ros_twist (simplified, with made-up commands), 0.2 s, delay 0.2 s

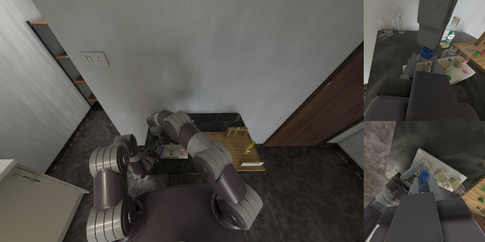R 481 106 160, 1 1 -100, 57 -82 0, 26. L 483 107 92, 85 -50 -19, -50 -86 -1, 39. Base. Head -6 49. Camera 21 -6 892, 65 -7 -75, -10 -100 0

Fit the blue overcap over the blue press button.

right_twist: {linear: {x: -0.001, y: -0.005, z: -0.016}, angular: {x: 0.00, y: 0.00, z: 0.00}}
right_gripper: {position: 0.000}
left_twist: {linear: {x: 0.000, y: 0.000, z: 0.000}, angular: {x: 0.00, y: 0.00, z: 0.00}}
left_gripper: {position: 0.000}
cmd_vel: {linear: {x: 0.000, y: 0.000}, angular: {z: 0.00}}
head: {pan: 0.00, tilt: 0.00}
